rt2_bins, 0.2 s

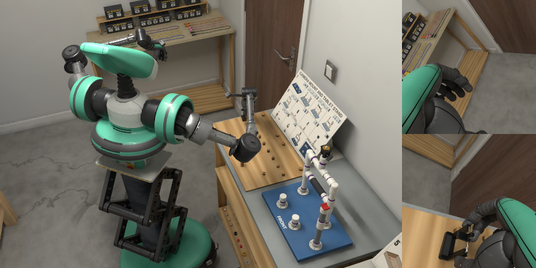R 528 -319 109, 1 0 -100, 94 34 1, 33, tips 14 21 124, 24 77 126, 6 62 122, -10 40 61, -21 39 55. L 534 157 308, 0 0 -100, -100 1 0, 60, tips 15 -9 124, 21 -84 125, 4 -84 125, -13 -85 122, -28 -87 109. Base. Camera -900 -800 1298, 66 35 -66, 41 -91 -7

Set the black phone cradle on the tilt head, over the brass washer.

0 106 105 149 129 129 109 197 128 124 129 128 131 129 128 131 129 128 128 127 128 128 127 128 128 128 128 128 128 95 128 128 128 128 128 128 128 128 128 128 128 128 128 128 128 128 128 128
